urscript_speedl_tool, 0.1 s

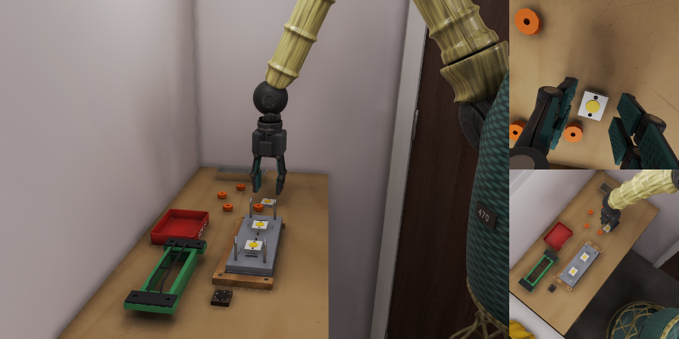R 41 432 1092, 0 100 0, 97 0 -24, 48. Camera 1364, 0 34 94, 100 -1 0

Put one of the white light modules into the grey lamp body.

speedl(in_tool([-0.040, 0.001, 0.005, 0.00, 0.00, 0.00]), a=5)
rq_move(146)
